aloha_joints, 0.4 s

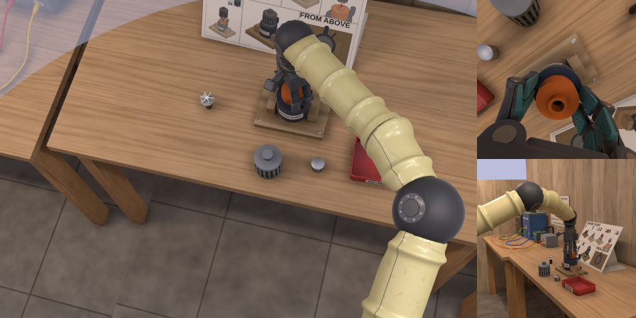R joints 117 -4 60 71 -52 -73 95, 786 242 110, 0 1 -100, 56 83 1, 67. Torso joints 494. Camera 148 -124 1507, 28 26 -92, 52 -85 -8
[2.043, -0.068, 1.051, 1.234, -0.909, -1.266, 1.661, 0.60, 0.494]

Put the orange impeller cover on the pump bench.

[2.079, -0.090, 0.995, 1.237, -0.847, -1.233, 2.038, 0.60, 0.495]
